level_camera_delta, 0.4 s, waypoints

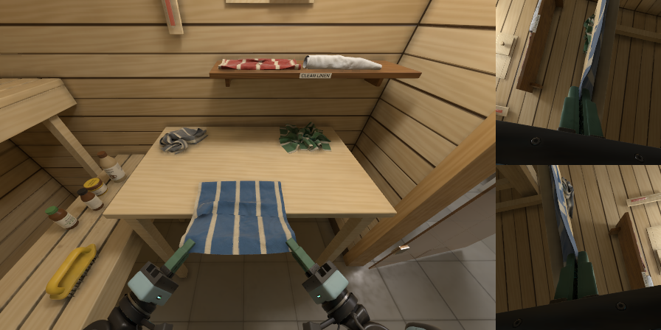R 110 429 175, -56 -5 83, -1 -100 -7, 2. L -146 429 173, 55 -5 83, 0 100 6, 2. Base. Head 0 42. Camera 1263, 0 67 74, 100 0 0

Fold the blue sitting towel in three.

R500505490503479498498 L493504489504510501498 B500500500 E499500
